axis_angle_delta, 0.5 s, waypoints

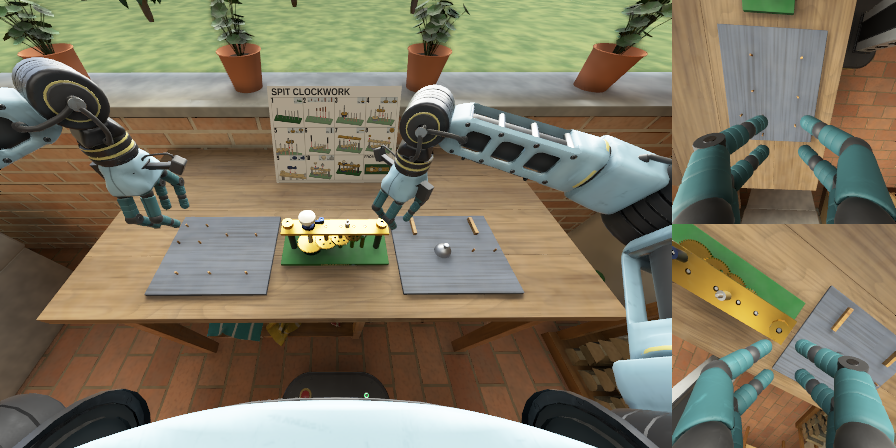R 451 -130 170, 1 0 -100, 55 -83 0, 23, tips 19 -20 131, 19 19 131, -19 20 131, -19 -20 131. L 422 334 211, 0 0 -100, -100 -5 0, 33, tips 19 24 131, 19 -25 131, -19 -24 131, -19 24 131. Base. Head 0 52. Camera 129 1 551, 61 0 -79, 0 -100 0

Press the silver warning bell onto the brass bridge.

right position: -1.2 -15.4 -2.3; rotation: -0.03 0.04 -1.00 9.4; gripper: 2.3; thumb: 0.0 0.0 0.0; index: 0.0 0.0 0.0; middle: 0.0 0.1 0.0; ring: 0.0 0.0 0.0
left position: 0.0 -0.1 0.0; rotation: 0.96 -0.28 0.06 0.1; gripper: 3.3; index: 0.0 0.0 0.0; middle: 0.0 0.0 0.0; ring: 0.0 0.0 0.0
